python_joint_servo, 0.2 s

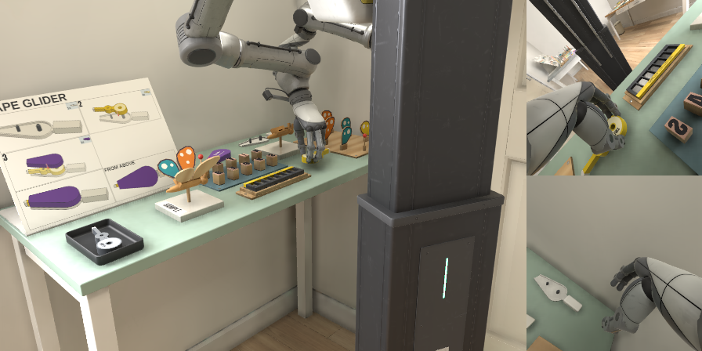R joints 41 14 -29 78 27 -69 11, 755 -81 200, 0 0 -100, 88 47 0, 62, tips 12 12 134, 25 90 135, 7 90 135, -11 44 71. L joints 50 19 -80 87 90 -83 -101, 412 3 35, 0 0 -100, 99 10 0, 36, tips 14 -23 134, 26 -72 135, 7 -78 135, -11 -43 66. Torso joints 910. Base. Camera -818 555 465, 89 -30 -34, -33 -94 -4
right.servo_j([0.721, 0.244, -0.514, 1.370, 0.463, -1.202, 0.186])
right.gripper.move(0.062)
right.move_thumb(0.012, 0.012, 0.134)
right.move_index(0.025, 0.090, 0.135)
right.move_middle(0.007, 0.090, 0.135)
right.move_ring(-0.011, 0.044, 0.071)
left.servo_j([0.878, 0.332, -1.399, 1.518, 1.568, -1.440, -1.763])
left.gripper.move(0.036)
left.move_thumb(0.014, -0.023, 0.134)
left.move_index(0.026, -0.072, 0.135)
left.move_middle(0.007, -0.078, 0.135)
left.move_ring(-0.011, -0.043, 0.066)
torso.move(0.910)
base.move(0.000, 0.000, 0.000)

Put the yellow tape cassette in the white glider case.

right.move_ring(-0.011, 0.043, 0.071)
left.servo_j([0.895, 0.355, -1.381, 1.573, 1.586, -1.460, -1.727])
left.gripper.move(0.021)
left.move_thumb(0.015, -0.045, 0.129)
left.move_index(0.024, -0.062, 0.133)
left.move_middle(0.007, -0.066, 0.132)
left.move_ring(-0.011, -0.044, 0.063)
